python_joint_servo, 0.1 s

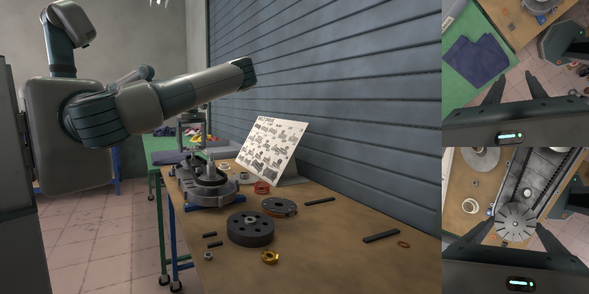R joints 107 9 -99 98 -74 82 2, 539 67 960, 0 0 -100, -100 9 0, 116. L joints 98 63 -68 116 106 -114 4, 486 380 1065, 0 0 -100, -80 -60 0, 56. Torso joints 626. Base. Camera -73 -775 1188, 67 71 -21, 73 -69 -1
right.servo_j([1.868, 0.153, -1.724, 1.716, -1.298, 1.425, 0.038])
right.gripper.move(0.116)
left.servo_j([1.705, 1.108, -1.182, 2.033, 1.857, -1.994, 0.066])
left.gripper.move(0.056)
torso.move(0.626)
base.move(0.000, 0.000, 0.000)

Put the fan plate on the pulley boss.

right.servo_j([1.840, 0.152, -1.743, 1.725, -1.330, 1.401, 0.048])
right.gripper.move(0.105)
